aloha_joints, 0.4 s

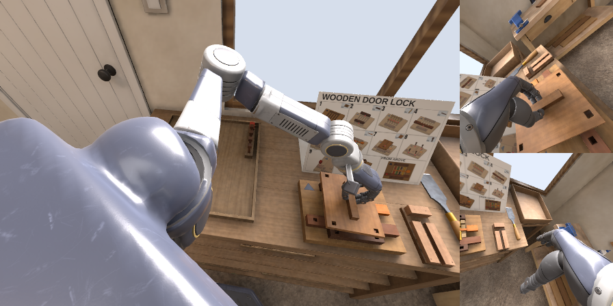R joints 50 85 -56 99 63 -97 37, 531 -240 330, 0 0 -100, 100 0 0, 96, tips 15 -12 123, 21 106 124, 4 106 125, -13 107 122, -28 104 102. L joints 38 92 -110 91 86 -31 9, 533 77 114, 1 -3 -100, -68 73 -3, 15, tips 15 -31 124, 24 -61 125, 6 -61 125, -10 -42 56, -22 -42 51. Torso joints 606. Base. Head 54 49. Camera 81 62 644, 38 53 -76, 81 -59 0
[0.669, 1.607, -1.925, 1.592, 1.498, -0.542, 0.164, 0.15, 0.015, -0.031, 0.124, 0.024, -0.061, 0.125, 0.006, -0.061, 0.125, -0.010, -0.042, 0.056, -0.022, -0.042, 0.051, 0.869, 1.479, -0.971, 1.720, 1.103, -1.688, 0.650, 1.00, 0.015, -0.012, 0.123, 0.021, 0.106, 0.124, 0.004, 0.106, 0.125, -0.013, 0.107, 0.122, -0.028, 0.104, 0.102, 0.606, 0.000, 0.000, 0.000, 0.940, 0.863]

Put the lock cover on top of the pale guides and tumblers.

[0.583, 1.569, -1.971, 1.528, 1.339, -0.509, 0.359, 0.00, 0.017, -0.050, 0.117, 0.022, -0.052, 0.122, 0.006, -0.052, 0.121, -0.010, -0.042, 0.056, -0.022, -0.042, 0.051, 0.870, 1.481, -0.968, 1.721, 1.105, -1.689, 0.650, 1.00, 0.015, -0.012, 0.123, 0.021, 0.106, 0.124, 0.004, 0.106, 0.125, -0.013, 0.107, 0.122, -0.028, 0.104, 0.102, 0.605, 0.000, 0.000, 0.000, 0.937, 0.863]
